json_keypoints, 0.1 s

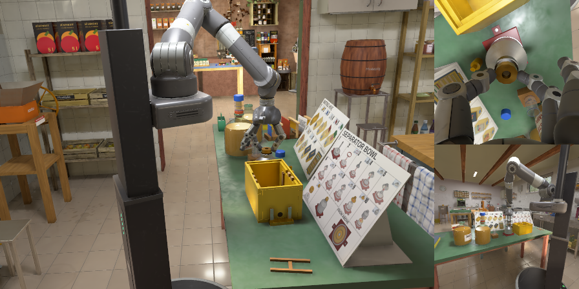R 457 76 151, 0 0 -100, -68 74 0, 35, tips 0 -31 176, 30 95 176, 0 28 178, -30 94 176. Base. Camera -268 -1088 629, 37 87 -32, 91 -41 -4
{"arm": {"points": [456.7, 76.1, 270.7, 475.4, 55.8, 150.7, 438.0, 96.6, 150.8], "thumb": [0.0, -30.7, 175.6], "index": [30.3, 95.4, 176.0], "middle": [0.0, 28.0, 177.6], "ring": [-30.3, 94.1, 175.9]}, "base": [0.0, 0.0, 0.000]}

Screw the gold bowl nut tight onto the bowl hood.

{"arm": {"points": [456.8, 76.2, 270.6, 476.8, 54.5, 150.6, 436.7, 98.2, 150.7], "thumb": [0.0, -33.3, 175.7], "index": [30.3, 95.5, 175.9], "middle": [0.0, 30.5, 177.8]}, "base": [0.1, 0.0, 0.000]}
